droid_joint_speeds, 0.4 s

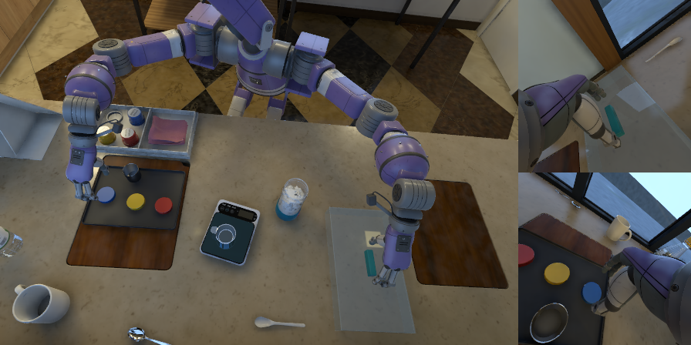R joints 130 47 -79 73 75 -70 22, 692 -276 924, -1 0 -100, 100 9 -1, 67, tips 15 6 124, 24 88 125, 6 88 125, -10 40 66. L joints 139 56 -87 46 82 -68 5, 663 526 950, 0 0 -100, -97 -26 0, 88, tips 15 5 124, 24 -98 126, 7 -98 125, -10 -40 66. Torso joints 263. Base. Camera 944 215 1697, -50 -7 -86, -29 95 9

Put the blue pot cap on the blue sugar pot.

[0.00, -0.01, 0.00, -0.02, 0.00, 0.00, -0.01, 0.30, 0.000, 0.000, 0.000, 0.000, 0.000, 0.000, 0.000, 0.000, 0.000, 0.000, 0.000, 0.000, 0.00, 0.00, 0.00, -0.01, 0.00, 0.00, 0.00, 0.09, 0.000, 0.000, 0.000, 0.000, 0.000, 0.000, 0.000, 0.000, 0.000, 0.000, 0.000, 0.000, 0.000, 0.000, 0.000, 0.000]
